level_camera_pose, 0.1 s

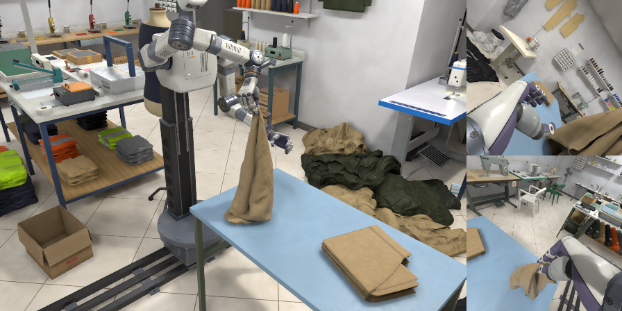R 92 545 1449, 28 94 -19, -57 0 -82, 0, tips 16 40 126, 23 53 127, 4 48 125, -13 47 122, -28 49 110. L 226 794 1637, -26 1 -97, -97 1 26, 50, tips 15 -14 124, 21 -80 126, 4 -79 125, -12 -80 122, -28 -81 109. Base. Camera 1725, 0 46 89, 100 0 0
R523636612528594481443500418000t500500500i500500500m500500500r500500500l500500500 L556699659474501403403501526050t500500500i500500500m500500500r500500500l500500500 B500500500

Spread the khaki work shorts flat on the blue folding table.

R527636616528594481443500418000t504540479i496476489m501491495r500501500 Lt500501500
